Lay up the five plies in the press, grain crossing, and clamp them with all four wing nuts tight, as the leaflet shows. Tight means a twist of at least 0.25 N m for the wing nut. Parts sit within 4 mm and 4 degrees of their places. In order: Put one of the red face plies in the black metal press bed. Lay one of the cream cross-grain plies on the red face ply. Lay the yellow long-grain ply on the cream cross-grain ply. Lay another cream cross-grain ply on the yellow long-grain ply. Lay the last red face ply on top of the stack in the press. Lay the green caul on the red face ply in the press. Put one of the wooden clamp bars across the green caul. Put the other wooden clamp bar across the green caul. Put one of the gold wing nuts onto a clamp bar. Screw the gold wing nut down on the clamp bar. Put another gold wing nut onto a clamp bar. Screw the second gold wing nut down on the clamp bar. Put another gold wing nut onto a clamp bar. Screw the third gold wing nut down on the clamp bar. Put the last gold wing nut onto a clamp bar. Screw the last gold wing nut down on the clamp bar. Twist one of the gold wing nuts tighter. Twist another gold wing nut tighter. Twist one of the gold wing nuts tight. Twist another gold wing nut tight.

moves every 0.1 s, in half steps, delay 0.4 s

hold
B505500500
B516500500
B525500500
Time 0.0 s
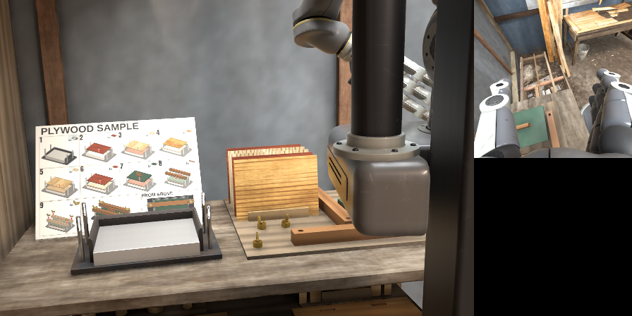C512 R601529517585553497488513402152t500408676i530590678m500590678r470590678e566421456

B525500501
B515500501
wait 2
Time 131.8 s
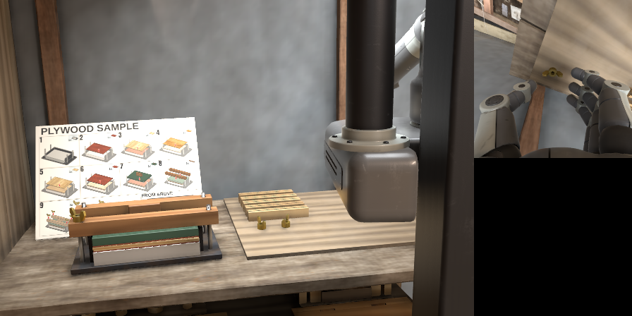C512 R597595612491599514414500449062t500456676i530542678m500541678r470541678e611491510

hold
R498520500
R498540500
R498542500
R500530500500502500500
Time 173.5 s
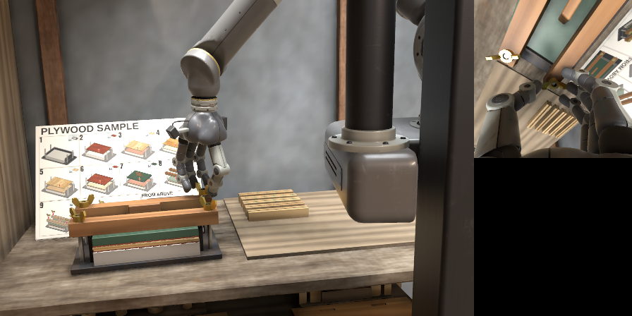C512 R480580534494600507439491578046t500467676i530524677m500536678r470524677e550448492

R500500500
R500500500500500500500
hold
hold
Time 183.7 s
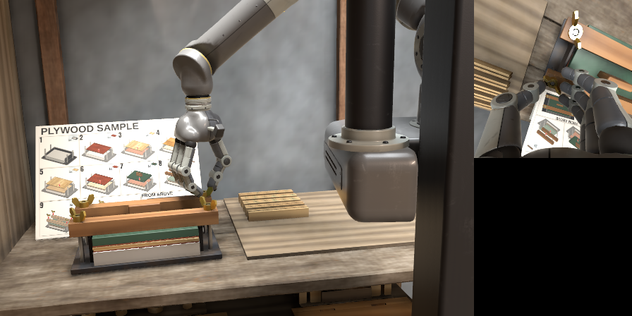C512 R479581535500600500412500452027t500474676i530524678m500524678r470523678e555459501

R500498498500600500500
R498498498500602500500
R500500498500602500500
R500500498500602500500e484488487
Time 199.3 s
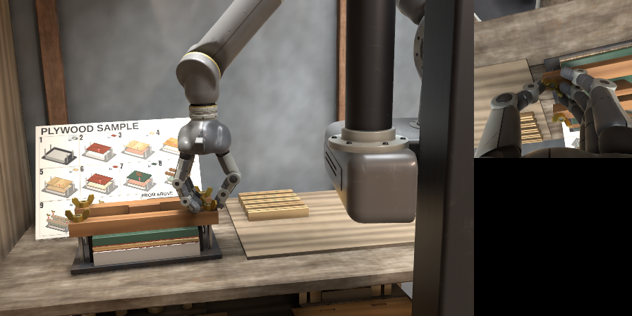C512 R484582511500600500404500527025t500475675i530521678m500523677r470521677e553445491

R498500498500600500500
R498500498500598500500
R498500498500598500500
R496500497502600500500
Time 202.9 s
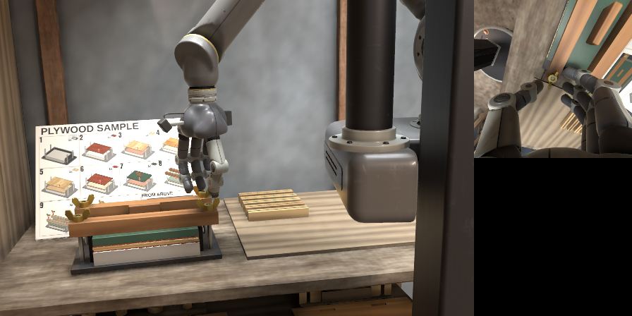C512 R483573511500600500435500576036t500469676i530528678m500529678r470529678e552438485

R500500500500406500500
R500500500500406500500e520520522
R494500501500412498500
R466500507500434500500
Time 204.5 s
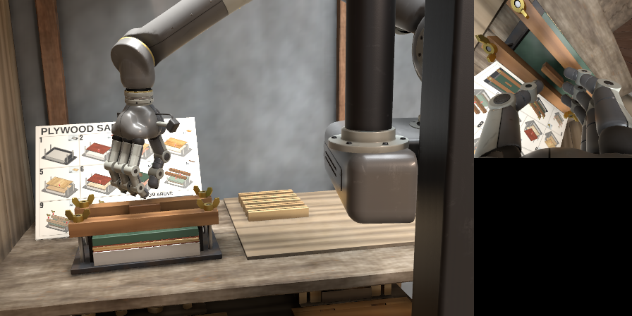C512 R444573517496600504447501415036t500469676i530528678m500528678r470529678e534464494

R419500516504468503500
R426502513504470503500
R438506512505476503500
R464504507504486503500
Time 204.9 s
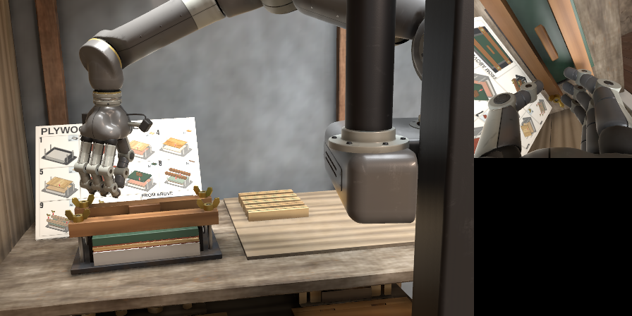C512 R425573520494600505470503405036t500469676i530528678m500528678r470529678e520475490

hold
hold
hold
hold
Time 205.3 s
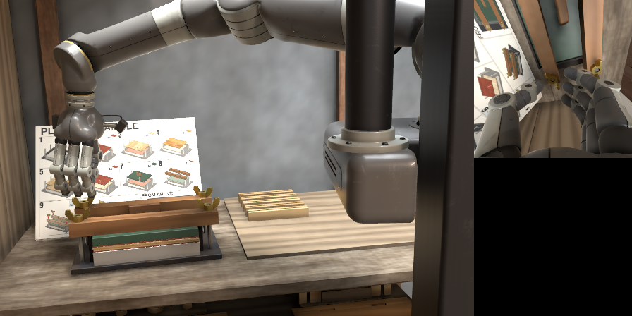C512 R412574522492600505487504401036t500469676i530528678m500528678r470529678e510486484

hold
R500510500t500505500i500495500m500495500r500495500
R500522500500502500500
R500526500
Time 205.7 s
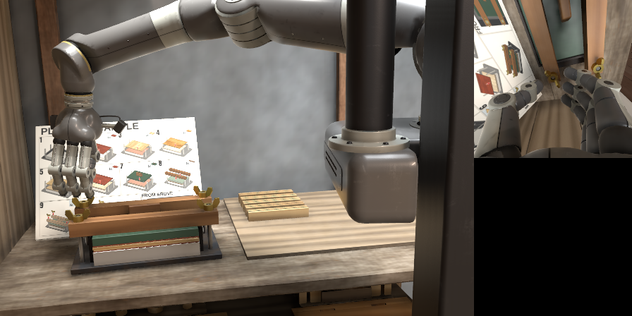C512 R412574522492599505488504401036t500469676i530528678m500528678r470529678e508487483

R500522500t500504499i500499500m500497499r500499500
R502520500t500501500i500499500m500499500r500499500
R502518500500508502500
R500512500497544504500e495492493
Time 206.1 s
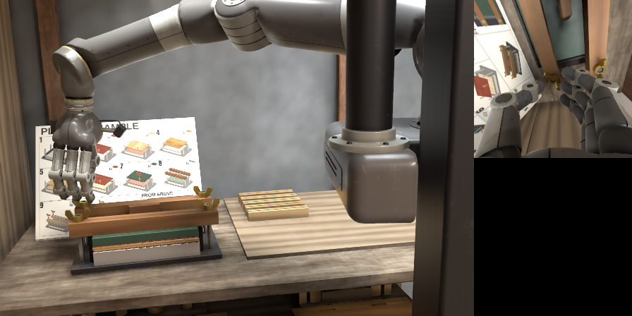C512 R412578522492600505487504401027t500473676i530524678m500524678r470524678e508489483

R500504500493582505500e485478474
R500498498491600506500e478474469
R500498498491604506500e481476465
R503498496491602506500m500499499
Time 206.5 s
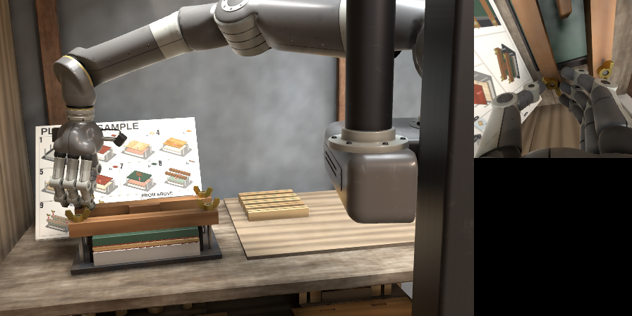C512 R412582522491599506472503404026t500474676i530523678m500523678r470523678e507490483

R502498492489600506500t500505498
R506500483487602505500t500506498
R506500471485604505500m500496499
R502500458485604505500t500504498
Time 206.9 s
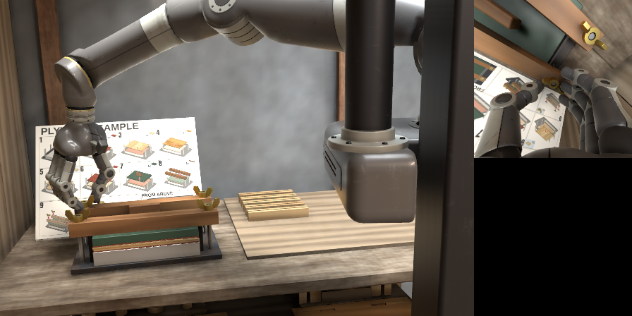C512 R411582524491599507419496442031t500471677i530523678m500525679r470523678e504486477

R496502450483602505500t500501499
R500502482489600504500t500499500m500492498
R497502483486600507500m500490497
R496502481488600508500t500500501m500490497
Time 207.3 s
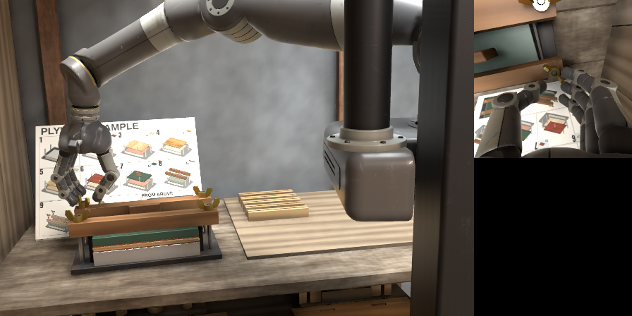C512 R412581525490599507403489523030t500476675i530523678m500529679r470523678e502485475

R493502482489600506500t500501500i500499500m500495498r500499500
R491502484491578504500t500504499i500497500m500494499r500498500
R485500485495538503500t500507498i500496499m500494498r500497499
Ri500497499m500496499
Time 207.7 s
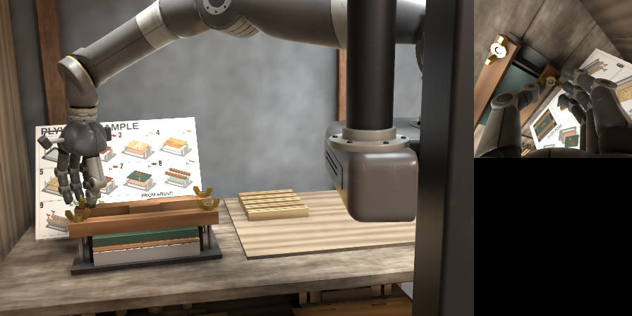C512 R413582524491599507447489584030t500475675i530523678m500528679r470523678e501484473

Rt500504499i500499500
Rt500502500i500501500
R485498493499498504500i500502501m500499500r500501501
R495500497500494502500t500498500i500505500m500501500r500504501
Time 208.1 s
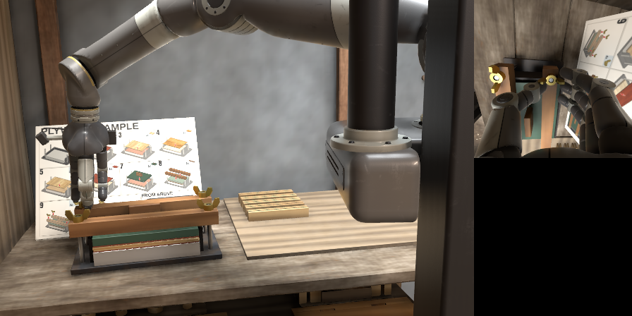C512 R415582524492600506479492597024t500477675i530520677m500524678r470521677e500484472

R498490500498492500500t500494501i500507501m500504501r500507501
R498474500496496497500t500493500i500507500m500504500r500507500
R496460497497500495500t500493500m500504500
R498456498497500495500t500495500r500502500
R500468500497482495500m500501500
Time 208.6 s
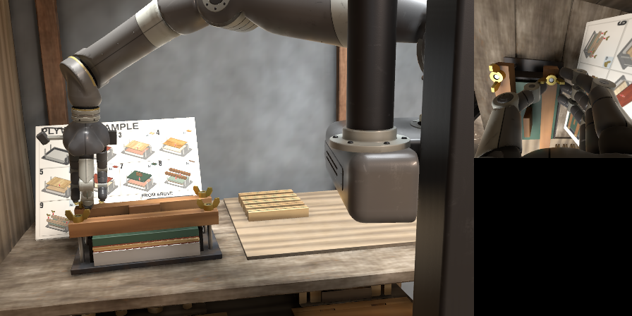C512 R415582524492600506475492597025t500476675i530523678m500525678r470523678e501482472

R502486500501450496500t500500501
R502498500503430496500t500501500
R502500498503424496500
R498502498503434496500
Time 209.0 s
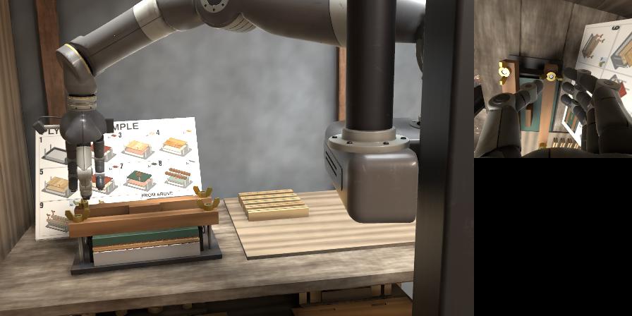C512 R414574524495600504472495596037t500469676i530528678m500529678r470528678e501483472

R489500494504454499500
R486502491504470501500
R487504493502478502500
R492506498500486502500
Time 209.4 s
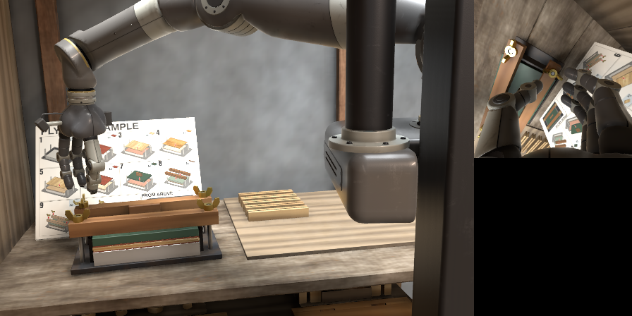C512 R415573524495600503433495574037t500469676i530529678m500529678r470528678e501484473

R498504500
hold
hold
hold
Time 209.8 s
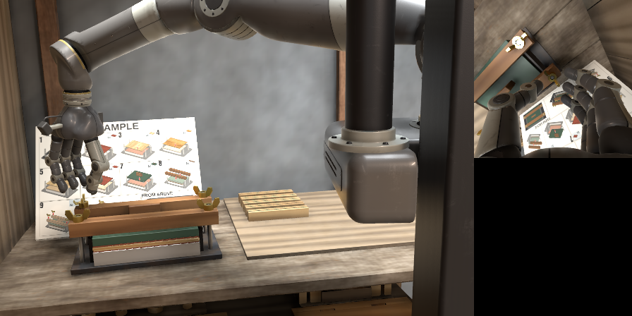C512 R412574523494600504415493551037t500469676i530529678m500529678r470528678e500486472

R500512500t500505500i500495500m500495500r500495500
R500524498
R500526498m500495500
R500520500502502500500i500499500m500499500r500499500
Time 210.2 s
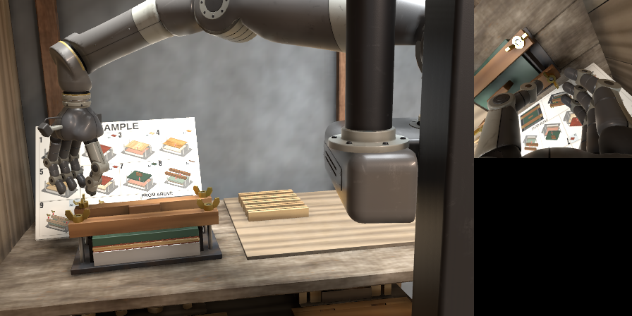C512 R412574523494600503414493551037t500469676i530529678m500529678r470528678e500486472

R502520500i500499500m500499500r500499500
R502518500500506500500t500502500i500499500m500499500r500499500
R500512500498536502500t500499500i500501500m500501500r500501500
R500502500495568503500t500501500i500499500m500499500r500499500
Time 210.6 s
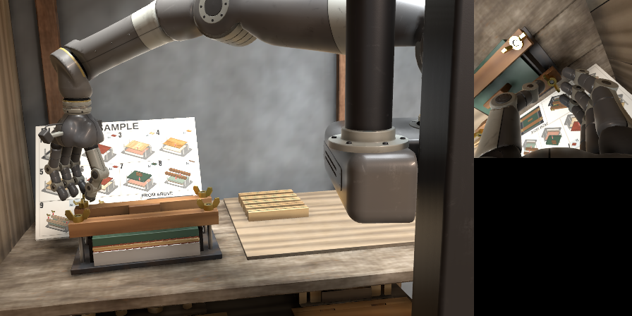C512 R412579522494600504414493551027t500473676i530524678m500524678r470524678e500488472

R500498500495580503500r500499500
R498500498495576503500i500499500m500499500r500499500
R498500498497548504500
R498500498500518502500
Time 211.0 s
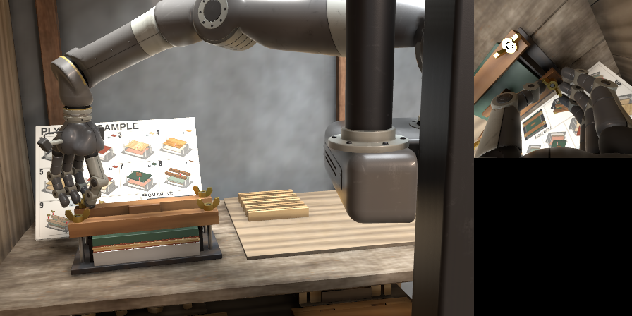C512 R412582523494600504421493561026t500475676i530524678m500524678r470523678e499490472

hold
Rm500497499
R496500499498510500500t500503499
R496500497498540502500
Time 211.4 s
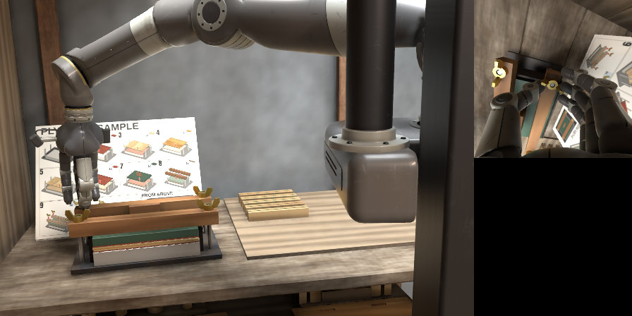C512 R412582523494600504461494592028t500473676i530523678m500525678r470523678e499489471

R496500497495568503500
R496500497495552503500m500496499
R496500499498524502500t500505499m500495499
Rt500504499m500493498
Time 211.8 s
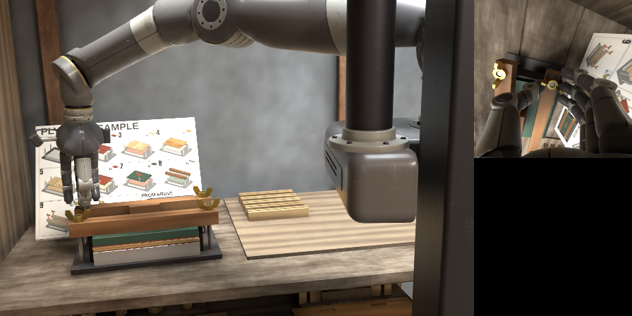C512 R412582523495600504466495594028t500473676i530523678m500524678r470523678e499490471

R491498496t500507498i500498500m500492498r500498500
Rt500510497i500497499m500490497r500496499
Ri500497499
R490498498502498502500t500510497i500497499m500489497
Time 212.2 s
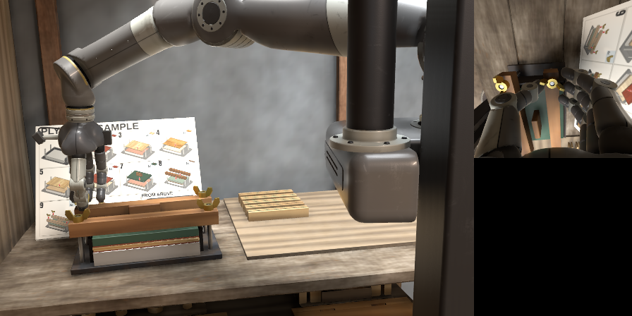C512 R413582523495600503493496600037t500471676i530523678m500531680r470523678e499490471

R490498498504466501500t500512496i500497499m500488497r500498499
R490498498504440499500r500498499
Rt500511497m500488497
R498496502500502500500i500498500m500493498r500498500
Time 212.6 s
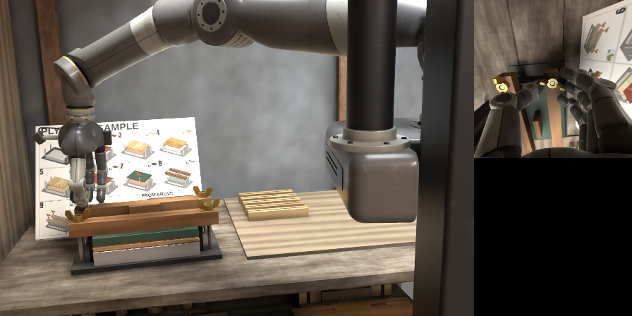C512 R413582523495600503493496600036t500472676i530520677m500532680r470520677e499489471

R497496504500530502500t500509497r500498500
R497496504500544502500t500508497
R495496503500532502500t500508498
hold
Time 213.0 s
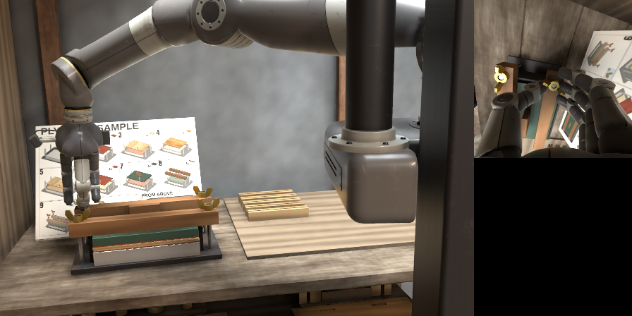C512 R412582522494600504467495594022t500477674i530518676m500523677r470518676e499490471

Rm500492498r500501500
hold
R495498503500514502500t500508497i500501500
R495498503500490500500t500505499i500503501m500495499r500503501
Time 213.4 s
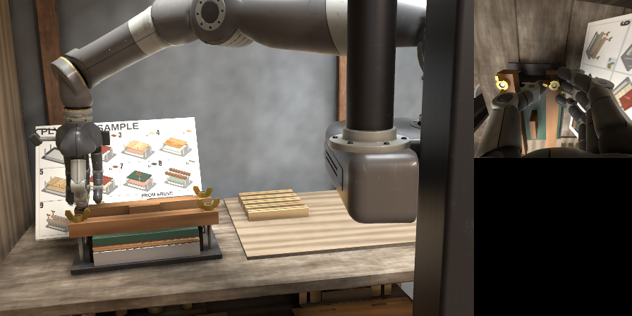C512 R412582522494600504482495598028t500476675i530517676m500527678r470516676e498489470

R495494503502468498500t500498500i500508502m500499500r500508502
R497480504502478498500t500494501i500511502m500503500r500511502
R500464502502496500500t500493501i500509501
R500456500t500494500
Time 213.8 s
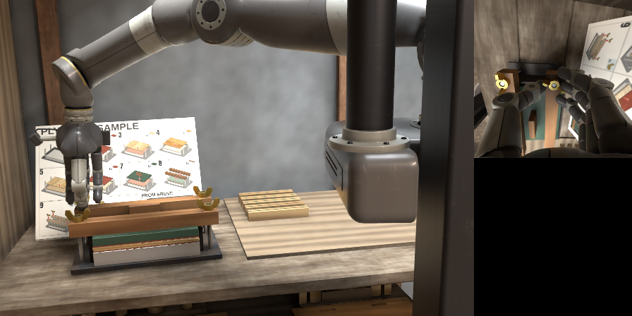C512 R412582522494600503478495597027t500476675i530517676m500526678r470517676e499490471

R500460500500508500500r500502500
R500476500498534502500t500499500
R500492500496562501500
R502498500495574503500t500501500
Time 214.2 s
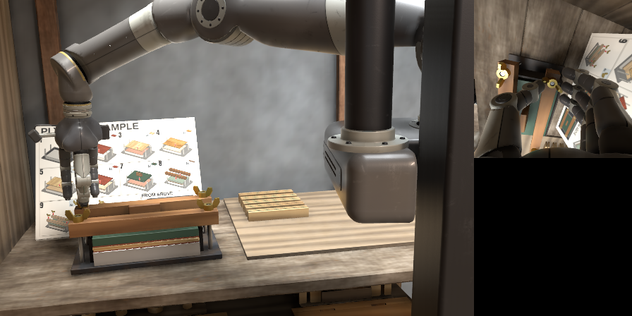C512 R412577522494600504464494593034t500471676i530527678m500528678r470527678e499486471

R501500496495574503500
R505500475496558499500
R508502453496538497500
R510500441496530497500
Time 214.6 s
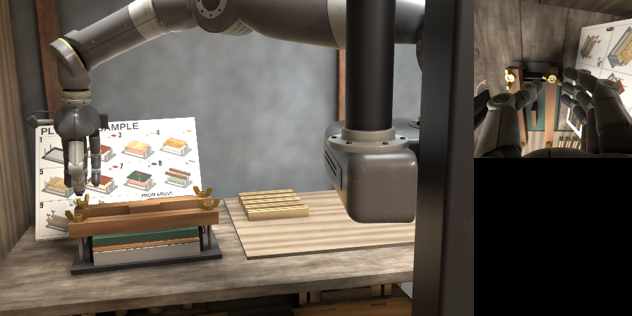C512 R412573522494600504496496600036t500469676i530528678m500528678r470528678e499485470

R512500441496528497500
R512502443497528495500
R512504443497528495500
R511504447496526497500
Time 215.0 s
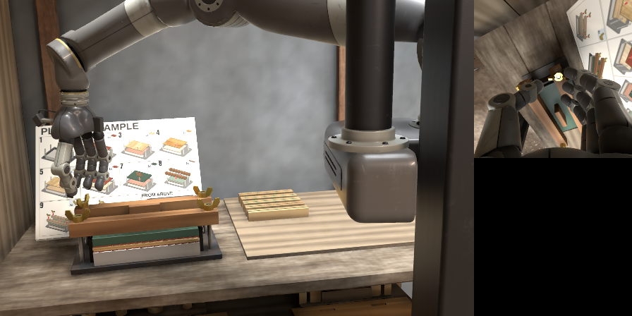C512 R412573517496600503533499595036t500469676i530529678m500528678r470528678e498480466

R509506457496522497500e501482486
R505504476498512498500
hold
hold
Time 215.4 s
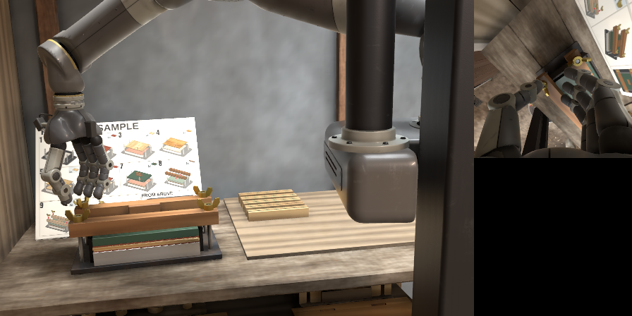C512 R415574504499600501553500585036t500469676i530529678m500528678r470528678e498470460

hold
R502510498t500504500i500495500m500495500r500495500
R502522498t500505500
R500524500t500505500i500494500m500495500r500495500
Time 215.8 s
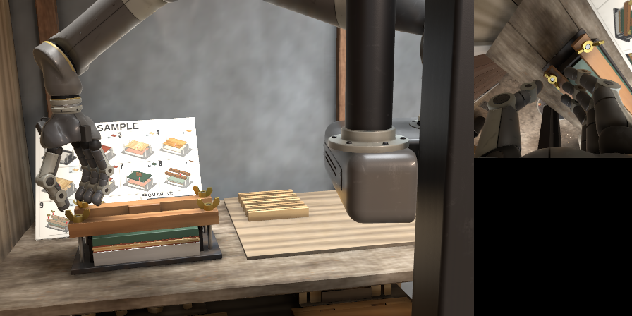C512 R416575498500600500561500579036t500469676i530529678m500528678r470528678e498467457

R500520500t500501500i500499500m500499500r500499500
R500518500t500504499i500497499m500497499r500497499
R500518500500506500500t500502500i500499500m500498500r500498500
R500512500500528500500t500504499i500498499m500498499r500498499
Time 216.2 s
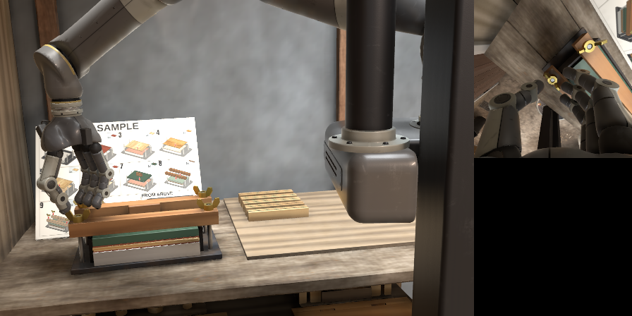C512 R417578498500600500561500579029t500472676i530525678m500524678r470524678e498469458

R502504498500550500500t500507498i500496499m500496499r500496499
R502498498500556500500t500501500i500500501m500500501r500500501
R502498500500548500500t500500501i500501501m500501501r500501501
R502498502500528500500
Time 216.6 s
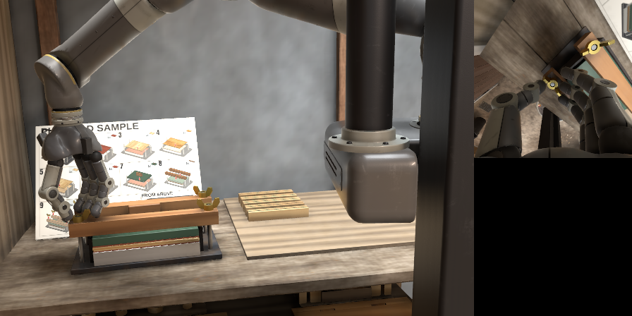C512 R416582498500600500565500576023t500475676i530522678m500522678r470522678e497472458

R502500502500514500500t500501500
Rm500498499
hold
R502500502500506500500t500498500i500504500m500501499r500504500
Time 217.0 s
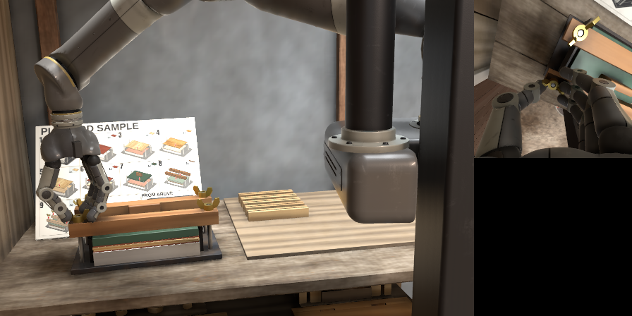C512 R416582498500600500587500550026t500475676i530521678m500524679r470521678e496472456

R502500502500484500500t500494499i500507500m500505499r500507500
R502498502500462500500t500493499m500506499
R500482502500472500500t500493500m500507500
R500464500t500497500m500502500
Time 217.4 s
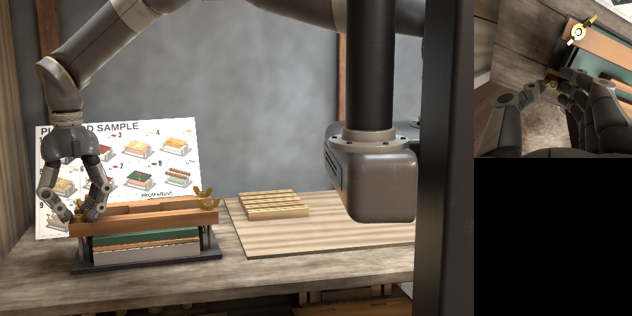C512 R416582498500600500586500551025t500475676i530522678m500523679r470522678e496471456

R511460498500500500500t500500501
R526466503500498500500t500501500
R557482510498496500500
R585492515498492500500
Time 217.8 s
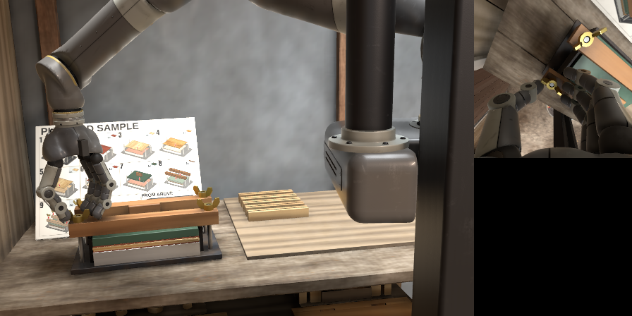C512 R417579499500600500574500567038t500468676i530528678m500529678r470528678e497469457

R599498516500490500500
R601498517500492500500
R601500517500492498500
R603500517500490498500
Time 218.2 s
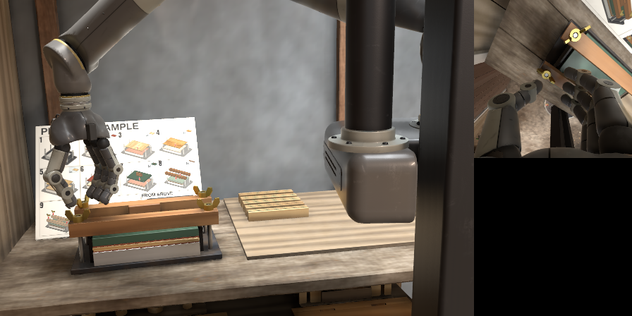C512 R423574499500600500573500569037t500469676i530529678m500529678r470528678e501461457

R601500517498490498500
R603500517498492498500
R600502519500492498500
R598500518500490498500
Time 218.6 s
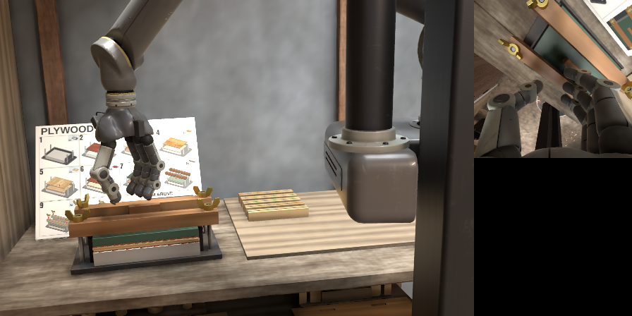C512 R445573503499600501568500574037t500469676i530529678m500529678r470528678e513447459

R593502515498490500500
R579506512498494500500
R545504507
R514500503500498498500
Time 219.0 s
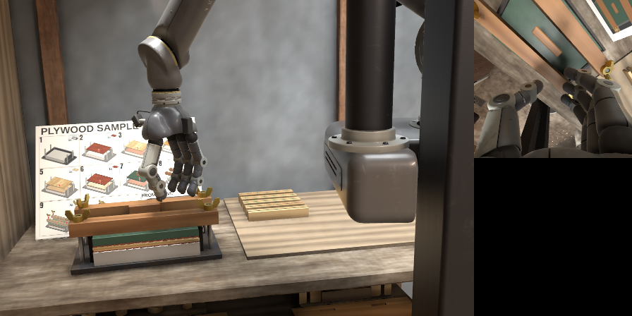C512 R470574508500600501561500579037t500469676i530529678m500529678r470528678e527435462

R500500500
hold
hold
hold
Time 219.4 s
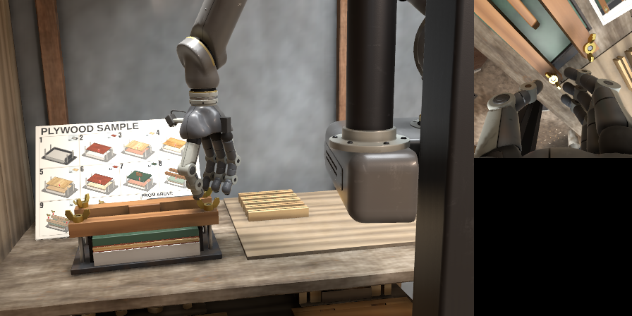C512 R484575510499600500558501581037t500469676i530529678m500529678r470528678e532433464

R498512500t500505500i500494500m500496501r500494500
R500522500
R500524502t500505500i500494500m500495500r500494500
R500520502t500501500i500499500m500499500r500499500e497512514
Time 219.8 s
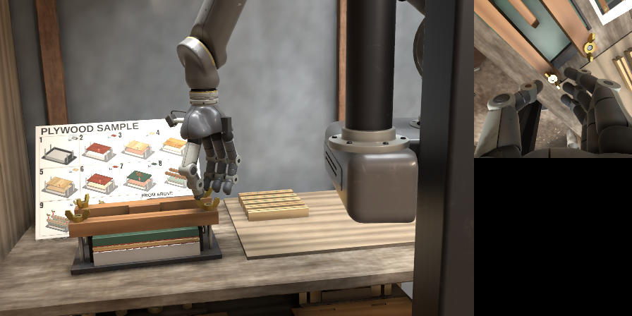C512 R484575511500600500558500582037t500469676i530529678m500529678r470528678e532433464

R500518500t500504499i500497499m500497499r500497499
R502518498500504500500t500502500i500499500m500497500r500499500
R500512498500528500500t500503499i500497499m500498499r500497499
R500504500500550500500t500507498i500496499m500496499r500496499
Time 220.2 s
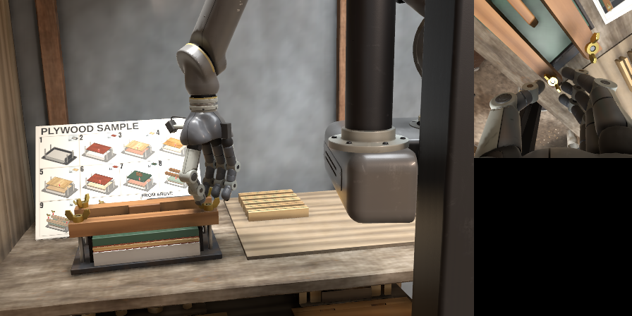C512 R484578511500600500558500582029t500473676i530523678m500525678r470523678e531435465

R500498500500556500500t500500501i500501500m500499500r500501500
R500498500500548500500
R502498502502528500500
Rt500501500
